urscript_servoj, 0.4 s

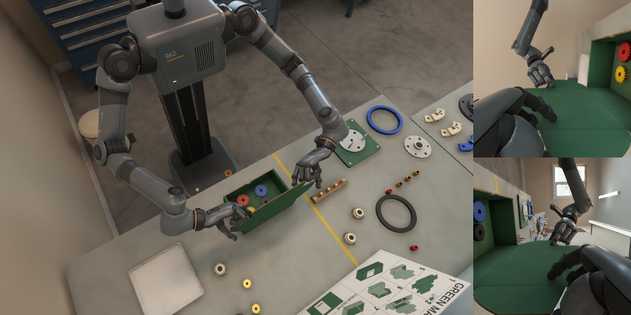R joints 25 36 -15 96 95 -54 -103, 654 -113 1051, 70 41 -58, -28 91 30, 46, tips 17 4 124, 27 89 125, 6 44 74, -13 40 66. L joints 23 42 -14 96 102 -53 -107, 651 152 1052, 72 -39 -58, 26 92 -30, 48, tips 17 -2 124, 27 -89 126, 6 -43 74, -13 -40 66. Torso joints 762. Base. Camera 815 -245 1892, -40 25 -88, 51 86 2
servoj([0.4279, 0.6220, -0.2531, 1.6765, 1.6513, -0.9479, -1.8047]) # right
rq_move(133) # right
set_thumb([0.017, 0.004, 0.124]) # right
set_index([0.027, 0.089, 0.125]) # right
set_middle([0.006, 0.044, 0.074]) # right
set_ring([-0.013, 0.040, 0.066]) # right
servoj([0.3962, 0.7334, -0.2422, 1.6808, 1.7740, -0.9195, -1.8600]) # left
rq_move(127) # left
set_thumb([0.017, -0.002, 0.124]) # left
set_index([0.027, -0.089, 0.126]) # left
set_middle([0.006, -0.043, 0.074]) # left
set_ring([-0.013, -0.040, 0.066]) # left
set_torso([0.762])
set_base([0.000, 0.000, 0.0000])

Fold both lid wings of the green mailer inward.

servoj([0.3988, 0.6075, -0.2486, 1.7055, 1.6369, -0.9032, -1.7790]) # right
rq_move(157) # right
set_thumb([0.017, 0.011, 0.124]) # right
set_index([0.026, 0.080, 0.125]) # right
set_middle([0.006, 0.044, 0.073]) # right
set_ring([-0.013, 0.040, 0.064]) # right
servoj([0.3694, 0.7203, -0.2368, 1.7070, 1.7637, -0.8753, -1.8345]) # left
rq_move(145) # left
set_thumb([0.017, -0.006, 0.123]) # left
set_index([0.027, -0.084, 0.125]) # left
set_middle([0.006, -0.043, 0.075]) # left
set_ring([-0.013, -0.040, 0.067]) # left
set_base([0.000, 0.000, -0.0003])
